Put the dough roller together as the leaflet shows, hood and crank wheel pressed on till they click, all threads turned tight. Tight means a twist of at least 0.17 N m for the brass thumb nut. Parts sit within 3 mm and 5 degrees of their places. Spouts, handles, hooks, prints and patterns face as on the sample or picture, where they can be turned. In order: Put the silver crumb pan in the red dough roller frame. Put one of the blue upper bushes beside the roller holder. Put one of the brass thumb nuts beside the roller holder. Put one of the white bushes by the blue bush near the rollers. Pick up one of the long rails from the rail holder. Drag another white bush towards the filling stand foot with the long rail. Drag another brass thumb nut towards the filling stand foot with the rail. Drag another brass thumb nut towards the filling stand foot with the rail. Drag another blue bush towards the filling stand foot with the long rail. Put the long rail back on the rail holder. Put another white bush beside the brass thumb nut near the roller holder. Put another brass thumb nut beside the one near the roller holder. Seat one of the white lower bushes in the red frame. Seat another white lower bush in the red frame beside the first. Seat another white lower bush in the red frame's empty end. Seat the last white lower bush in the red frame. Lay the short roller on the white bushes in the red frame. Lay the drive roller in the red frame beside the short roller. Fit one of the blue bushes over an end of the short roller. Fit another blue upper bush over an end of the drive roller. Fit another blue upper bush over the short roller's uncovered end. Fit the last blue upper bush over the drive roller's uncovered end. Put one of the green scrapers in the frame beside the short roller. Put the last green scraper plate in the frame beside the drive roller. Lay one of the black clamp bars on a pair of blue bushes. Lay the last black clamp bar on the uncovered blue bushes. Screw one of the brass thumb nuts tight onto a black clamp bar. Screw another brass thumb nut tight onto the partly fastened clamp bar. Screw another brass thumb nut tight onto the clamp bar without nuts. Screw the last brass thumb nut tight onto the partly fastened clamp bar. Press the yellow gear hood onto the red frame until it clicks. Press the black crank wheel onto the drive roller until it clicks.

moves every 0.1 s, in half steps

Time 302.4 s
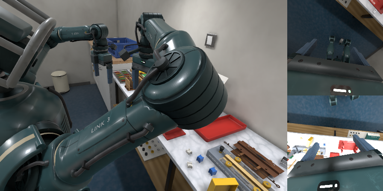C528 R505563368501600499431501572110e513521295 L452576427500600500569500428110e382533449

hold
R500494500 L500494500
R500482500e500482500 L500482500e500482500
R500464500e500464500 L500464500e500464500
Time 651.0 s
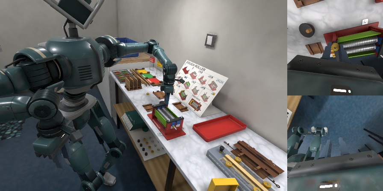C528 R439609332500600500484500401025e366555313 L539624457500600500494500400024e515552526

L500500500502518501500
hold
hold
L500500500500530500500
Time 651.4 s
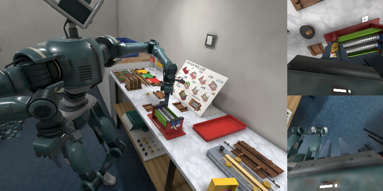C528 R439609332500600500484500401025e366555313 L539624457500600500489500401024e515552526

L500500500500562500500
Re500502500 L499500502500590500500e500494500
L499500502500604500500
L499500502501598498500
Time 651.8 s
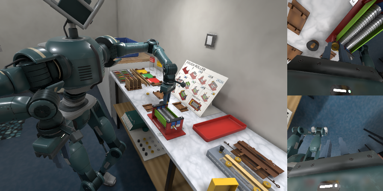C528 R439609332500600500484500401025e366556313 L539624457500600500432500426024e515552526

L499500502501580498510
L500500500500548500500
hold
L500502500500504500500
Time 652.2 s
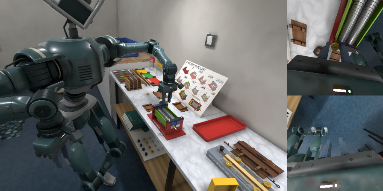C528 R439609332500600500484500401025e366556313 L539624457500600500414500449033e515552526

L500502500500496500500
L500500500500472500500
L500500500500444500500
L500500500500414500500e501496498
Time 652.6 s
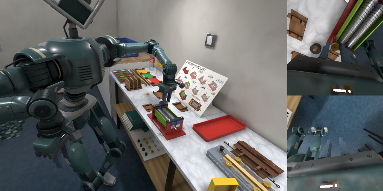C528 R439609332500600500484500401025e366556313 L539624457500600500431500427033e515553526

L500500500500392500500
L500498500500384500500
L500500500500382500500
L500500500500382500500e500498500
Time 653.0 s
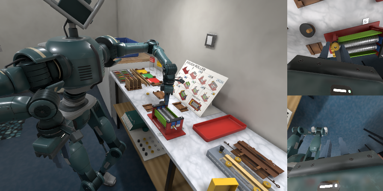C528 R439609332500600500484500401025e366556313 L539624457500600501508501400033e515553526

L502500501498382499500
L502500501498382499500
L500500500499384502500e500498500
L500500500499384502500
